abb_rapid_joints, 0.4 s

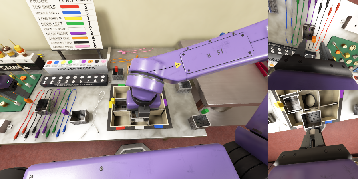R joints 136 32 77 135 102 87 71, 265 -47 231, 0 0 -100, -6 -100 0, 16. L joints 152 92 36 100 -48 -121 53, 426 513 168, 0 -1 -100, -3 100 -1, 46. Torso joints 699. Base. Head -6 57. Camera 119 -6 621, 54 -5 -84, -10 -100 0
T_ROB_R: MoveAbsJ [136.0,31.8,76.5,134.9,101.6,87.3,70.8], vmax, fine, tool0;
T_ROB_R: g_MoveTo 16.0;
T_ROB_L: MoveAbsJ [151.6,91.7,36.3,100.0,-48.1,-121.4,52.7], vmax, fine, tool0;
T_ROB_L: g_MoveTo 46.2;
Set_torso [698.8];
Set_base [0.0,0.0,0.0];
Set_head [-5.7,57.3];

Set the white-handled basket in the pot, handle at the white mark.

T_ROB_R: MoveAbsJ [136.0,31.8,76.5,134.9,101.5,87.3,70.7], vmax, fine, tool0;
T_ROB_R: g_MoveTo 0.0;
T_ROB_L: MoveAbsJ [150.8,91.6,37.0,99.8,-48.6,-121.2,52.4], vmax, fine, tool0;
Set_base [-0.1,0.0,0.0];
Set_head [-5.8,57.2];
